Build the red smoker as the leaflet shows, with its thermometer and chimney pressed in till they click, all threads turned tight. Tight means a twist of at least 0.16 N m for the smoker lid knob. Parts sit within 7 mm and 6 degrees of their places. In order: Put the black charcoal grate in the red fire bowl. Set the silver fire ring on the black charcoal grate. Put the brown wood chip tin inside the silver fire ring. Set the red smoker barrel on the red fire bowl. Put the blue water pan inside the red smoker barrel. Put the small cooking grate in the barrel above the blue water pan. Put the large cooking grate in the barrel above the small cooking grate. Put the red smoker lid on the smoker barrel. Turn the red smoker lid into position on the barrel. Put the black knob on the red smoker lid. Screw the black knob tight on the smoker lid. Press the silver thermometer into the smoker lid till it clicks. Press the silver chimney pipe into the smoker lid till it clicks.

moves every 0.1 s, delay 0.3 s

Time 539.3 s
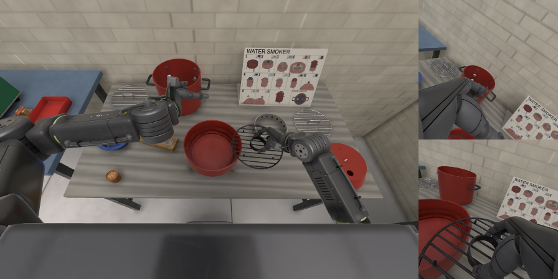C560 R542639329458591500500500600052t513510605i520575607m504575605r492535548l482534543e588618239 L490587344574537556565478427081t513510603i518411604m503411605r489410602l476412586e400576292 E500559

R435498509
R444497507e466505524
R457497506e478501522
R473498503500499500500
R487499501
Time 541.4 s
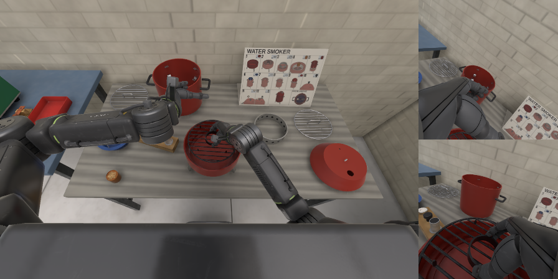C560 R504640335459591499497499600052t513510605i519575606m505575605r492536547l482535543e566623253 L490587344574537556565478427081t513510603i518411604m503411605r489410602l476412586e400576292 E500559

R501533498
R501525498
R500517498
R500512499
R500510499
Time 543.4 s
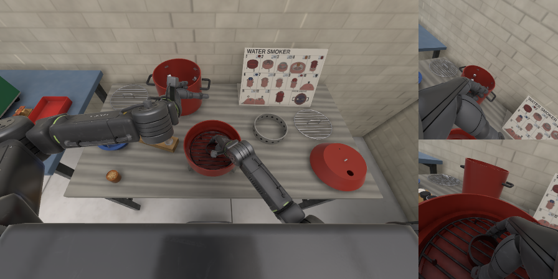C560 R505663335460592500495498600058t513507605i519579606m505577605r492536547l482535543e566624249 L490587344574537556565478427081t513510603i518411604m503411605r489410602l476412586e400576292 E500559

Ri501499499m500503500l501499502
Ri501501499m500497500r500500502l501499503
Ri500499499m500495500r500500502
Ri500500498
Ri500501497l500500501
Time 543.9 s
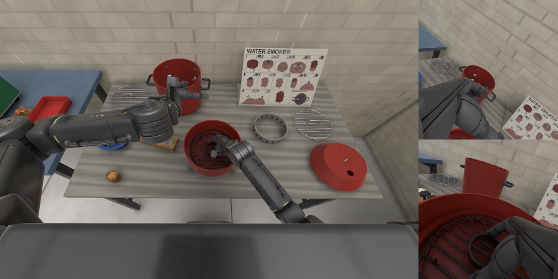C560 R504663335460592499495498600071t513499605i520580607m505585605r492534553l482533547e566624249 L490587344574537556565478427081t513510603i518411604m503411605r489410602l476412586e400576292 E500559

Rm500499500
R500498500t500496500i500505499m500503500
R501490500t500495500i500505501m500505500
R501480499m500504500
R501465499
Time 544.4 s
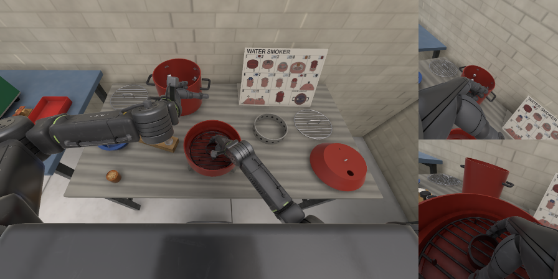C560 R504663335460592499495498600069t513499605i520579605m505580605r492534555l482533550e566624249 L490587344574537556565478427081t513510603i518411604m503411605r489410602l476412586e400576292 E500559

R502454501t500503500i500497500m500497500
R510450508501502499500t500509500i500491500m500492500
R520454517503503498500t500512500i500489500m500488500
R532466527505506496500t500511500i500490500m500488500
R541478535507507495500t500511500i500490500m500488500e516491520
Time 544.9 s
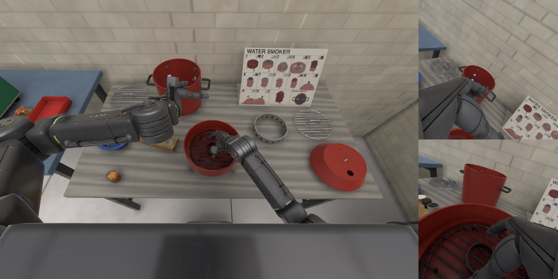C560 R505651335460592500495498600074t513496605i520582606m505583605r492534555l482533550e567624251 L490587344574537556565478427081t513510603i518411604m503411605r489410602l476412586e400576292 E500559

R546486539508509495500t500512500i500490500m500488500e517491518
R549491539508509495500i500490500m500495500
R552497535509510494500t500503500i500495500m500495500
R555505529509510493500t500499500m500499500
R557515521509511493500t500506499i500496499m500495499
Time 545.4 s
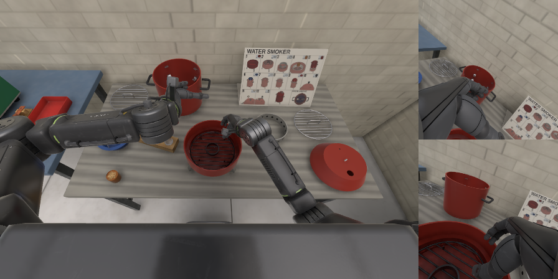C560 R518640347465593509503491600041t513512605i520567606m505565606r492534555l482533550e571621257 L490587344574537556565478427081t513510603i518411604m503411605r489410602l476412586e400576292 E500559

R557523514509511493500t500502500i500499500m500499500
R556529507509511493500
R555535501509511492500m500501500
R552538496508511492500
R550541492508511493500
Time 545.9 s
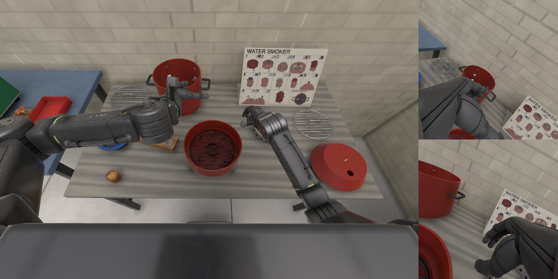C560 R543644360477594526517477596029t513519605i520560605m505560605r492534555l482533550e579619256 L490587344574537556565478427081t513510603i518411604m503411605r489410602l476412586e400576292 E500559

R546541490507510493500
R541539489506509494500
R533532490505507495500
R523524491504505496500
R513513494
